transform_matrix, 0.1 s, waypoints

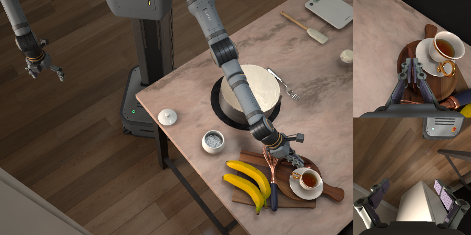R 403 -336 83, 0 0 -100, 0 100 0, 106. L 629 692 50, 19 74 -65, 98 -10 18, 4. Camera 1133 314 1245, -47 -7 -88, -14 99 -1
right matrix: -1.000 0.000 -0.002 0.403 0.000 1.000 0.000 -0.336 0.002 0.000 -1.000 0.083; gripper: 0.106
left matrix: -0.063 0.979 0.193 0.629 0.666 -0.102 0.739 0.692 0.743 0.175 -0.646 0.050; gripper: 0.004

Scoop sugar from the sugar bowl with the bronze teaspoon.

right matrix: -1.000 0.000 0.000 0.402 0.000 1.000 0.000 -0.337 0.000 0.000 -1.000 0.083
left matrix: -0.055 0.981 0.188 0.627 0.666 -0.104 0.739 0.693 0.744 0.166 -0.647 0.058; gripper: 0.000
